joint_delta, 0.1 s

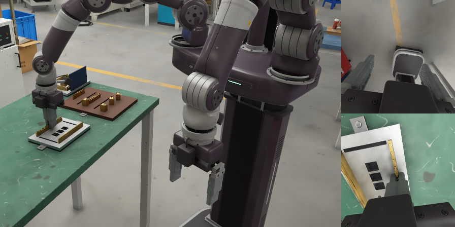R joints 35 62 27 59 0 33 -54, 452 -459 833, 0 0 -100, 34 -94 0, 4. L joints 2 37 21 90 0 32 -2, 484 204 967, 0 0 -100, 0 -100 0, 94. Torso joints 799. Base. Camera 980 567 1459, -66 -59 -46, -68 73 5

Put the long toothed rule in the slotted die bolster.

R500499501501500499500496
